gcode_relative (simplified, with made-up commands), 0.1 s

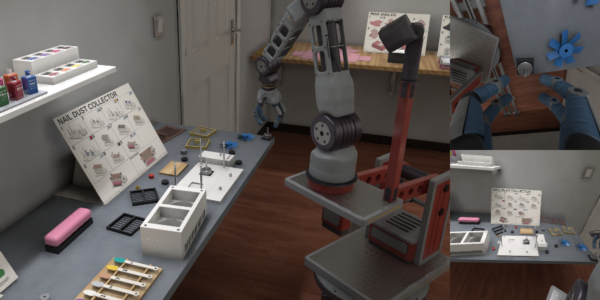R 244 -401 852, -15 -8 -99, 44 -90 0, 48, tips 18 -32 146, 18 32 146, -18 32 146, -18 -32 146. Base. Camera 1489 954 1530, -55 -73 -40, -80 60 0

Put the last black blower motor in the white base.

G91 G1 X0.0 Y-1.2 Z-5.0 A0.0 B0.0 C0.0 S48.5
